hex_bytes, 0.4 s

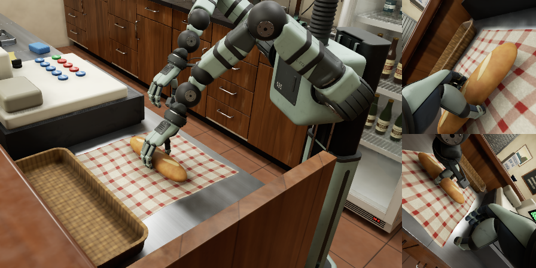R -78 529 1081, 1 100 -1, -76 0 -65, 41, tips 13 12 104, 18 66 105, 3 67 105, -10 67 102. L -85 610 881, 2 100 -2, 77 0 64, 54, tips 13 -7 104, 18 -73 105, 3 -73 105, -11 -73 102. Base. Camera 632, 3 51 86, 100 -7 0

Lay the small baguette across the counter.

8008008008008008007A38008008008008008008008008008008008007FC7FE81580080080084A7F88968018027A280D7FF7CD8117FE7E380D800800800
